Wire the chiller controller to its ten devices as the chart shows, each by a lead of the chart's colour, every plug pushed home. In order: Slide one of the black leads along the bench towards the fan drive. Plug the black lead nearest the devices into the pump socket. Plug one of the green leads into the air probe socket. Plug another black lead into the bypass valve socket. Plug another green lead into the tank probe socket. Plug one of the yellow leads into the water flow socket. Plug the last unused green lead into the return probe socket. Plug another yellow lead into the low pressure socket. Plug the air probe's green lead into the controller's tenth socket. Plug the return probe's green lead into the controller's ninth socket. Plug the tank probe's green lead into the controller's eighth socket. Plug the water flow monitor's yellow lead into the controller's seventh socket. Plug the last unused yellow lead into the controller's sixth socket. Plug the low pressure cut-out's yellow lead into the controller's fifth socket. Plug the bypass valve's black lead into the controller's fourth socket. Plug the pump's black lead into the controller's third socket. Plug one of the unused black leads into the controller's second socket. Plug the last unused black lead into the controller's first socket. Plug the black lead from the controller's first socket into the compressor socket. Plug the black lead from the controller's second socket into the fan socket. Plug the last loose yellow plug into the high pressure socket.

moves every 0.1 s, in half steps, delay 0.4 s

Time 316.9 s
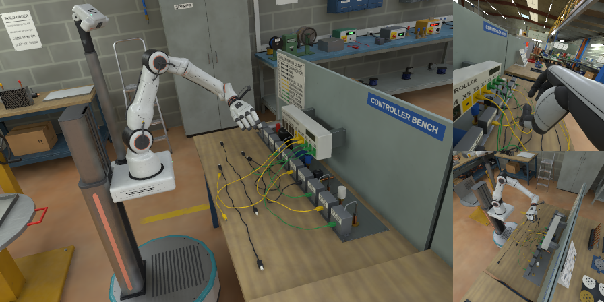C528 R529666595548583472510463407011t524544654i525590656m509562605r486558593l470556584e418570594

hold
hold
B499503500
B497513500
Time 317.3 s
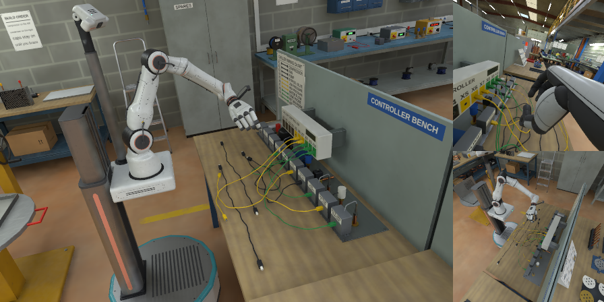C528 R528666595547583472509463407011t524544654i525590656m509562605r486557594l470556584e418570594

B494527500
B491540500
B489550500
B488557499
B488559499
